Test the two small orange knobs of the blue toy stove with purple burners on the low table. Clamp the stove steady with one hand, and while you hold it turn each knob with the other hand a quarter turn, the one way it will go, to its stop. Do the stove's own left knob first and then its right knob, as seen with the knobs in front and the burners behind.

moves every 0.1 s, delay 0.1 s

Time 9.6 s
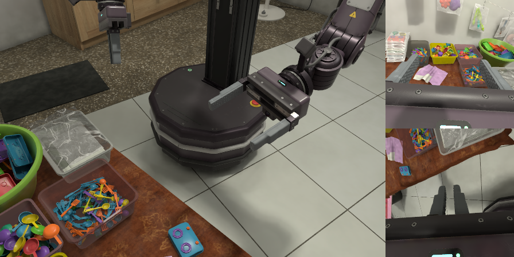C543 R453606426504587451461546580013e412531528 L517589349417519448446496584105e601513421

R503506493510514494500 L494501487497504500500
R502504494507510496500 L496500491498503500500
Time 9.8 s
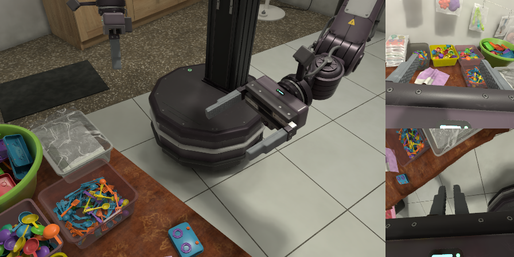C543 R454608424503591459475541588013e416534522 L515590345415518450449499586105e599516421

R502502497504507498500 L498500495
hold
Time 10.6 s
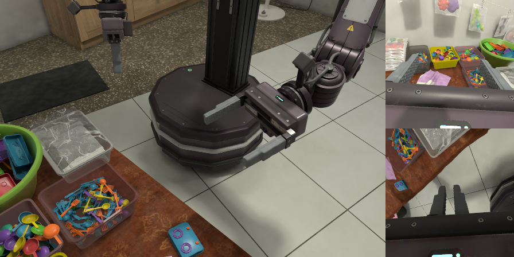C543 R455609423502593463483537592013e420535517 L514591343414517451451500587105e596519420

R499499501
L501498502
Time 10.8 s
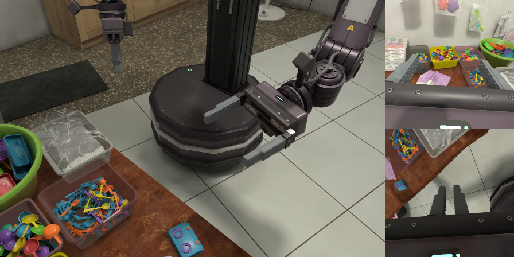C543 R455609423502593463483537591013e420535517 L514591343414517451451500587105e596519420

hold
L500498501
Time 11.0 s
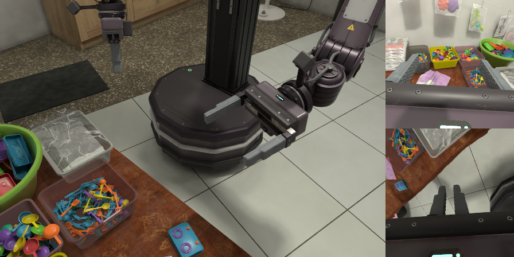C543 R455609423502593463483537591013e420534517 L514590343414517451451500587105e597519420

hold
R500498501 L500500501
Re499499497 L500502501e498503498
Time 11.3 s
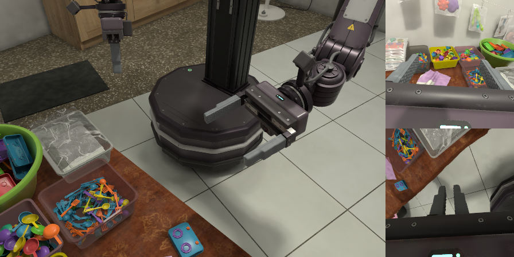C543 R454609423502593463483537591013e420534517 L514590343414517451451500587105e597519420

L500504501e498504498
Re499505497 L500504501e499508500
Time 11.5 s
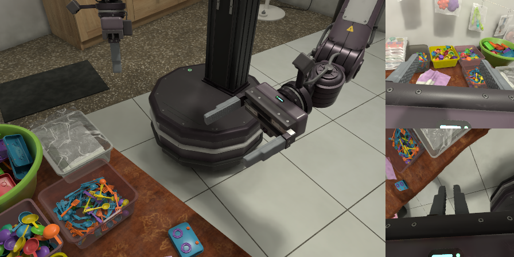C543 R455609423502593463483537591013e420534517 L514592343414517451451500587105e596519420

Re500506498 L500507501e500510501
Re499507497 L500509501e499512500
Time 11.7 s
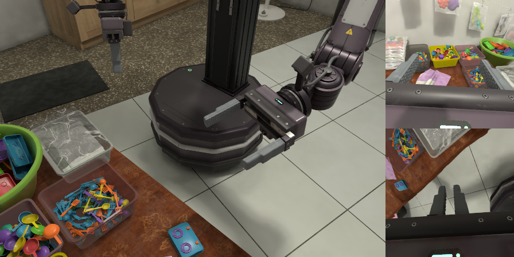C543 R455609423502593463483537591013e419535516 L514593343414517451451500587105e596521420

Re499509497 L499510501e499513499
R500499501e499510497 L500512501e499515500
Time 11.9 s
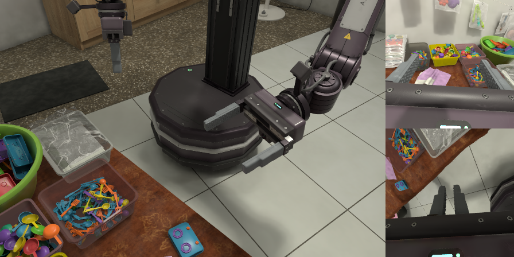C543 R455609423502593463483537591013e419537516 L514596343414517451451500587105e596523420

Re499511497 L500514501e499516500
Re499512496 L500515501e499518500
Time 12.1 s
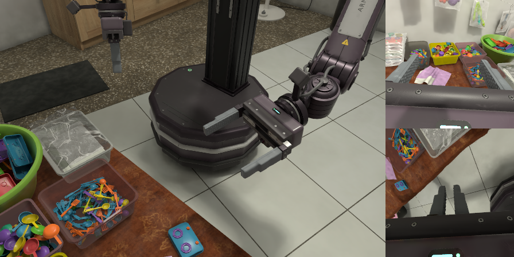C543 R455609423502593463483537591013e418539516 L514599343414517451451500587105e596526420

R500499501e498512495 L500516501e499519500
Re498512495 L500518501e499520500
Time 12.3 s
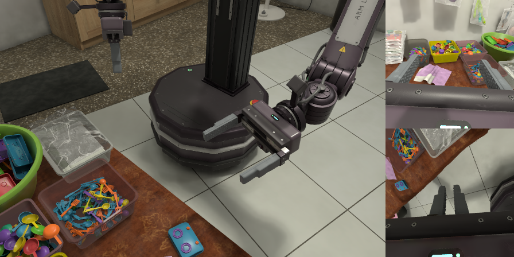C543 R455609423502593463483537591013e418542515 L514603343414517451451500587105e596530420

Re499513495 L500518501e499521500
Re499513494 L500519501e499522500
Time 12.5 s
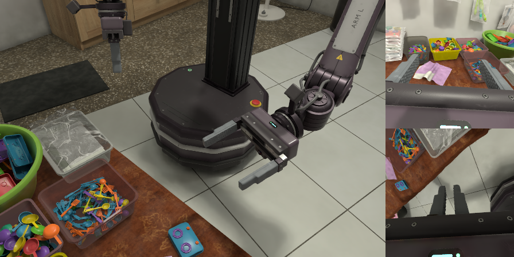C543 R455609423502593463483537591013e417545515 L514607343414517451451500587105e596534420

Re499513494 L500520501e499523500
Re499513494 L500521501e498523500
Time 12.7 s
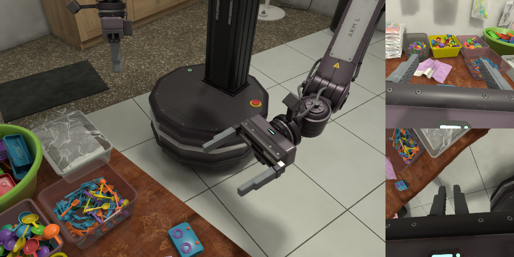C543 R455609423502593463483537591013e417548514 L514612343414517451451500587105e596539420

Re499513494 L500521501e498523500
Re499512493 L500520501e498523500
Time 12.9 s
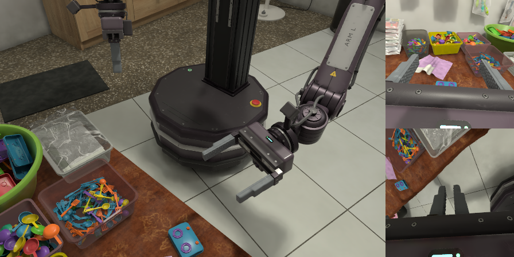C543 R455609423503593463483537591013e416551513 L514617343414517451451500587105e596544420

Re500512493 L500521501e498523500
Re500512493 L499521501e498523500
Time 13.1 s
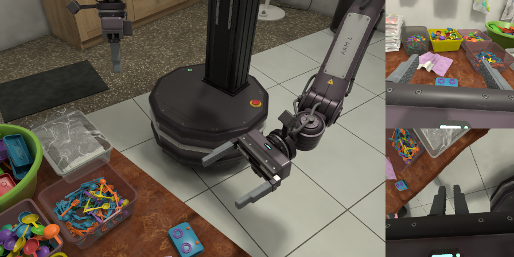C543 R455609423502593463483537591013e416554512 L514622343414517451451500587105e596548420

Re497508493 L499521501e499523500
Re494501493 L500520502e500523500
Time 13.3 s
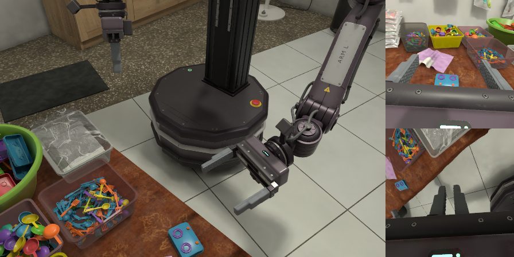C543 R455609423503593463483537591013e416556511 L514627343414517451451500587105e596553420

Re493497493 L500519502e500521500
Re493496494 L500518501e500521500
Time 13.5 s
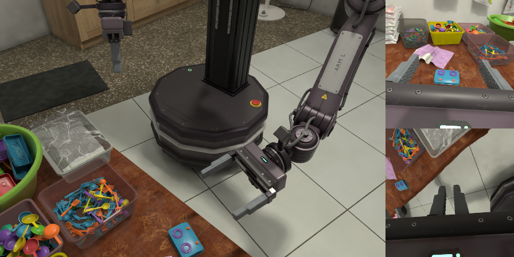C543 R455609423502593463483537591013e414557509 L514631344414517451451500587105e596558420

Re495497495 L500517500e500520500
Re496499495 L500516501e500519500
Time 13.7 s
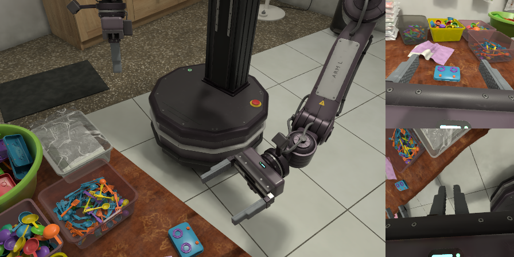C543 R455609423502593463483537591013e413556508 L514636344414517451451500587105e596563420

R500500501e497499496 L500514501e500517500
Re498499497 L501513500e500516500
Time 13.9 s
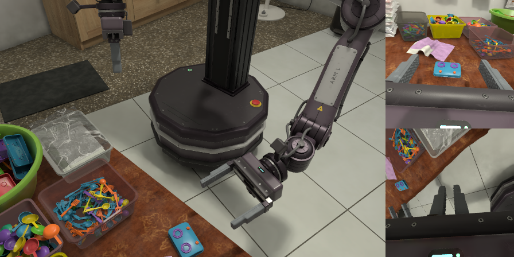C543 R455609423502593463483537591013e412556507 L514639344414517451451500587105e596567420

Re498499498 L501512500e499514500
Re499499498 L500511501e499513500
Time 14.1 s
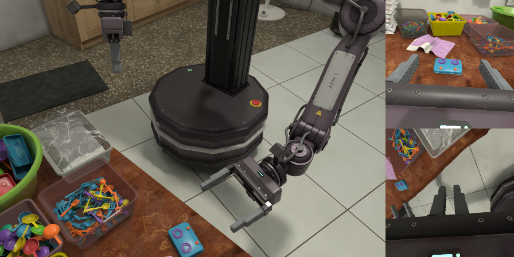C543 R454609423502593463483537591013e411555507 L514642343414517451451500587105e596570420

Re499499498 L499508501e499511500
L500507501e499509500
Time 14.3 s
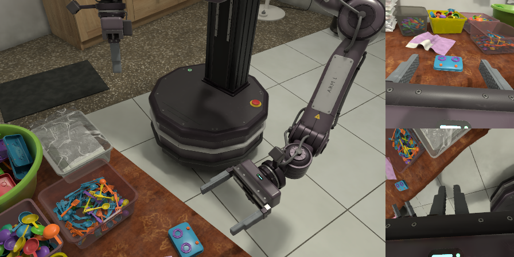C543 R454609423502593463483537591013e410555506 L514645343414517451451500587105e596573420

R500500501 L500505501e499508501
L500503501e499506501
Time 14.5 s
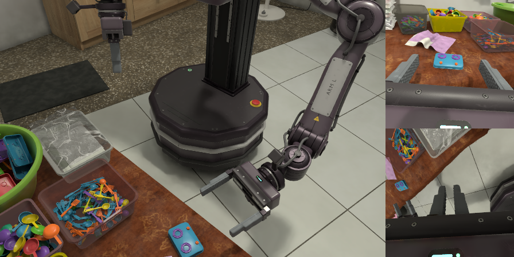C543 R454609423502593463483537591013e410555506 L514646343414517451451500587105e596574420

L500501501e498503499
Le498501499
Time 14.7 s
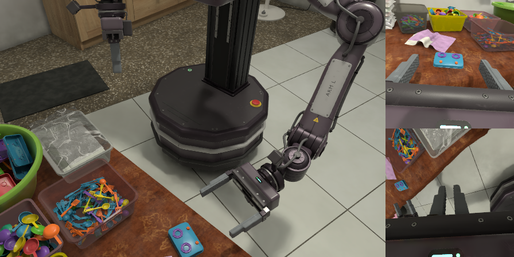C543 R454609423502593463483537591013e410555506 L514647344414517451451500587105e597575420

hold
hold
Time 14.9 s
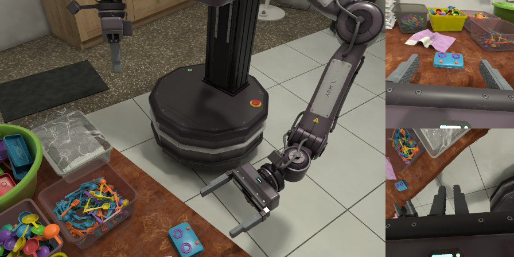C543 R454609423502593463483537591013e410556506 L514647343414517451451500587105e596575420

L499501501
L497505499
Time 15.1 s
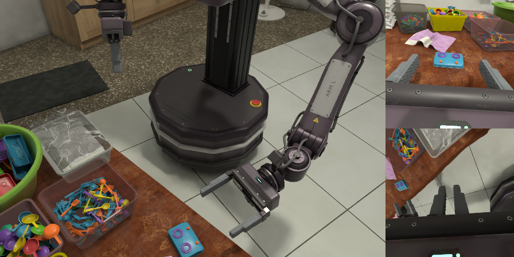C543 R454609423502593463483537591013e410555506 L514647343414517451451500587105e596575420

L494509497
L489513495
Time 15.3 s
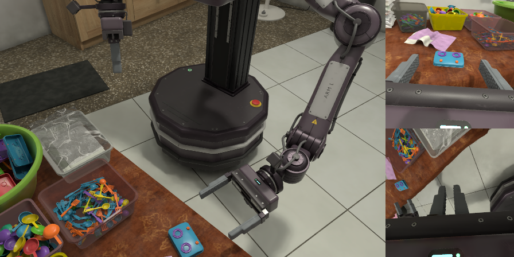C543 R455609423502593463483537591013e410556506 L513649343414517451451500587105e596577420

L485516492500501499500
L482515490
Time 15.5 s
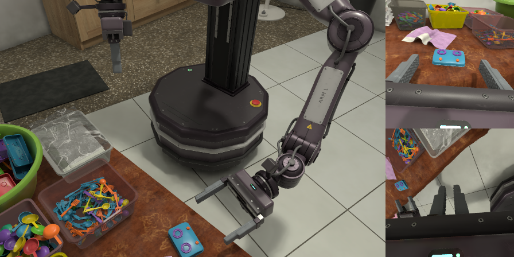C543 R455609423502593463483537591013e410556506 L510652342414517452451500587105e593580420

L481511490
L482507491
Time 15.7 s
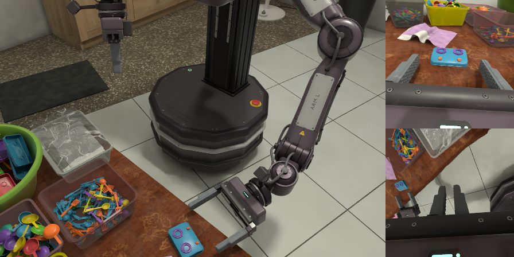C543 R454609423502593463483537591013e410556506 L506656339414517452452500588105e588584420

L486504492
L491502495
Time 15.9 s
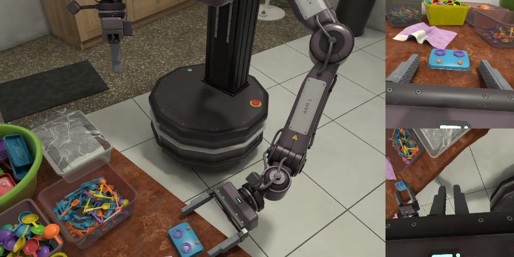C543 R454609423502593463483537591013e410556506 L502657337414518452452500588105e584588419

L494500498
L497499499
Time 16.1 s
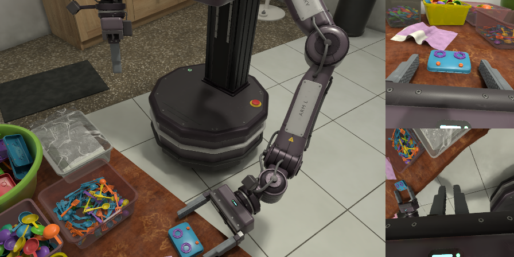C543 R454609423502593463483537591013e410556506 L501658336414518452452500588105e581589419

hold
hold
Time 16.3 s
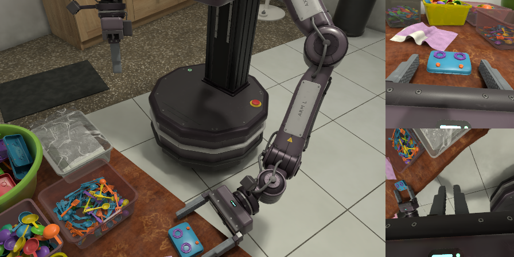C543 R454609423502593463483537591013e410555506 L500658336414518452452500587105e581589419

L500499501500500500460
L500499501500500500460
L500498501500500500460
hold
L500499501
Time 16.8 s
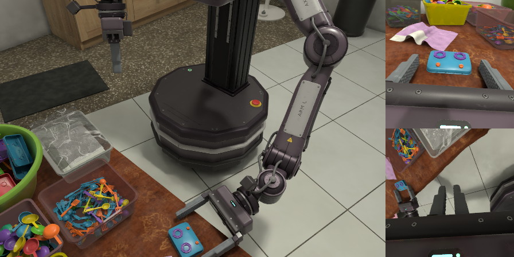C543 R454609423502593463483537591013e410556506 L500658336414518452452500587105e581589419

L500499501500500500460
L500499501500500500460
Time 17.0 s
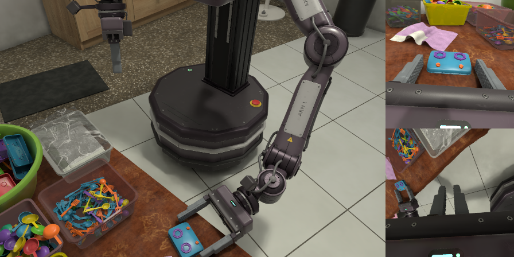C543 R454609423502593463483537591013e410556506 L500658336414518452452500587082e581589419

L500498501500500500490
L500498501500500500490
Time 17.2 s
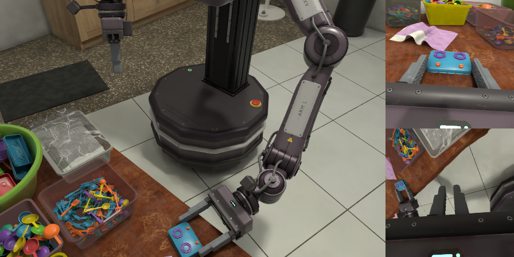C543 R454609423502593463483537591013e410556506 L500658336414518452452500587077e581589419

L500499501500500500490
hold
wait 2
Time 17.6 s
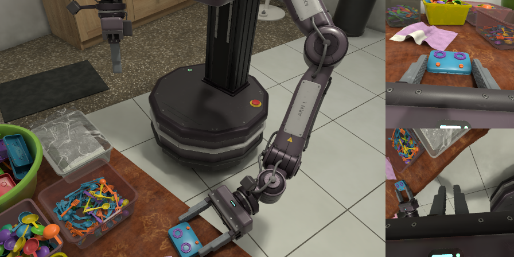C543 R454609423502593463483537591013e410556506 L500658336414518452452500587077e581589419

hold
R501499499500507497500e500493499 L500485503
R502499496501514494500e501485496 L501470507499500499500
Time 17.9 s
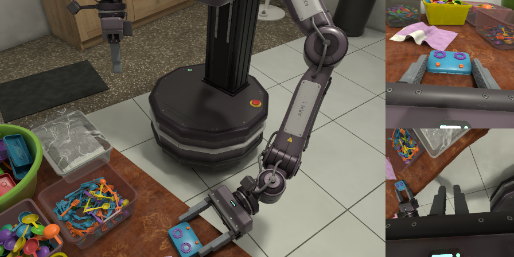C543 R455609423503593463484537592013e410556506 L500657336414518452452500587077e581589419

R503499494501521491500e502481495 L501460517497502497500
R504499492501526489500e504479493 L497456530496505495500
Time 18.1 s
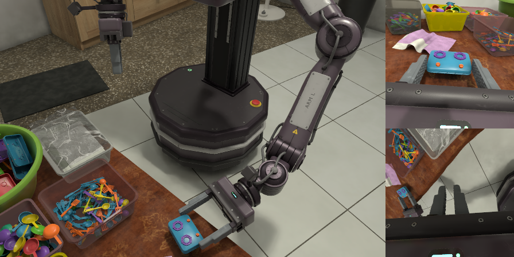C543 R455609421503593464499536593013e410552505 L500650338414519452452502587077e586584418

R503498491501528489500e506477493 L491458539495506494500e519474499
R503500491501528489500e507481492 L485467546495506494500e521464503
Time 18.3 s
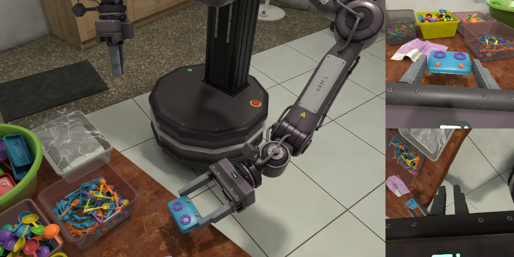C543 R456609419503593464521535591013e411547504 L500640345413521455455507589077e594573417

R504500490501529489500e509484491 L479474549495506493500
R503501491501529489500e508492492 L474479549495506493500
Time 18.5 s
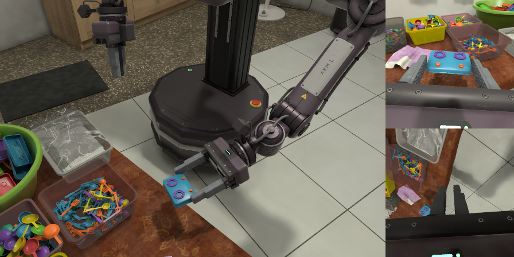C543 R457609417503593464543531584013e412543503 L496634356413523457459512590077e599565418

R503500490501528489500e507499493 L469485549495506494500
R503501491501528488500 L467488548495506494500
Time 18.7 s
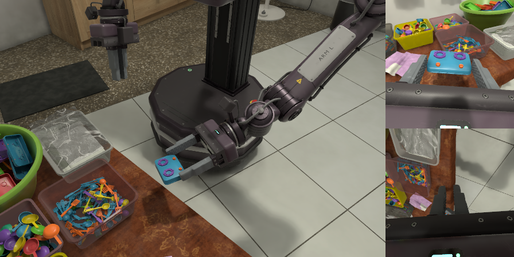C543 R457609414503593464563527573013e414541501 L490630366412526460464518592077e601561418

R504501491501529488500 L464491547495506494500
R503502491501529489500 L462492546494506494500
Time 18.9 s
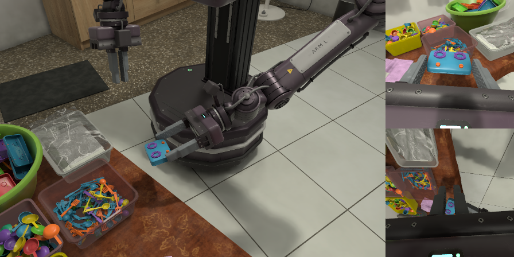C543 R458610412503593464580519557013e416542499 L483628377412529463469523592077e601560418

R503503491501528489500 L461495545495505494500
R503503491501528489500e508504493 L462497542495505494500
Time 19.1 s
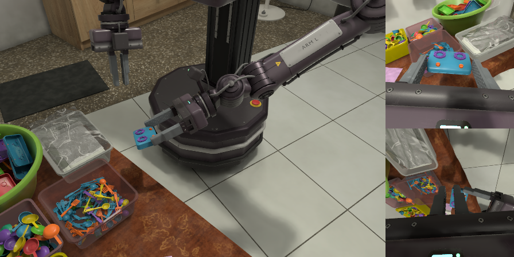C543 R459611410503593464592512538013e417544497 L474627387412531465474529592077e600563417

R503504493501525490500 L465498537496505494500
R502505493500520492500e506501494 L470498532497504495500
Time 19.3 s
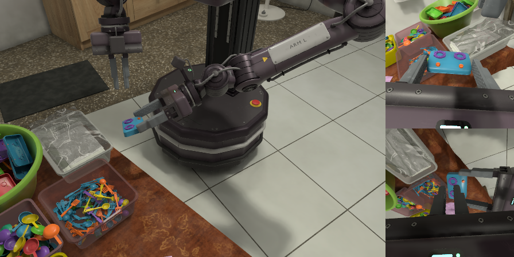C543 R459611408503593464598503518013e419545496 L466626396412534467479533592077e596567416

R502508491500511496500 L477499524498503497500
R502509490500504499500 L483499516
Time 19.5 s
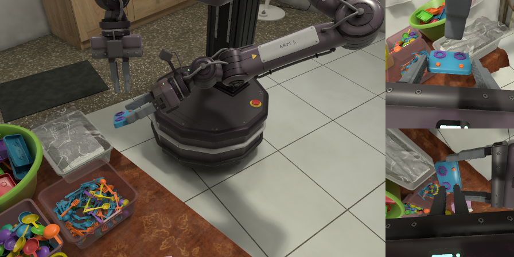C543 R460613406503593464600498505013e420546495 L460626403412536469482536592077e592572415

R501507494 L491499509
hold
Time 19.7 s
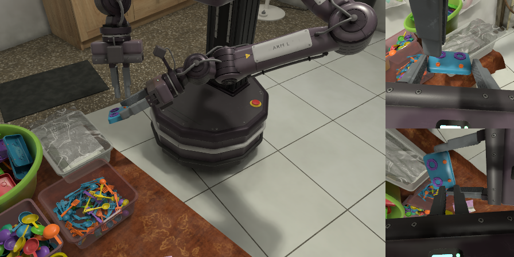C543 R460615403503593464600498503013e422546493 L457626405412536470483536592077e590575415

R500499501 L500499501499500500500
R500499501
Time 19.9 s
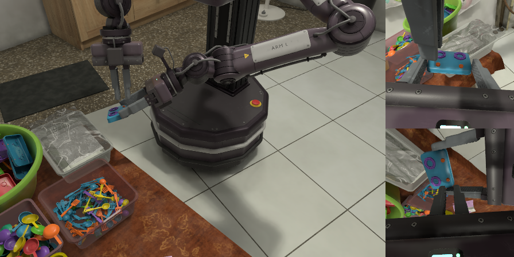C543 R460616403503593464600498503013e422547493 L457626406412536470483536592077e589575415

hold
R499500501
R499503501
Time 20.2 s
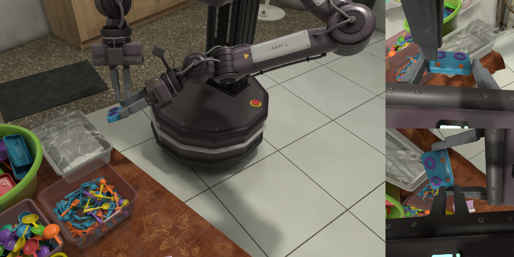C543 R460616403503593464600498503013e422547493 L457626405412536469483537591077e589575415

R499507500
R499511499
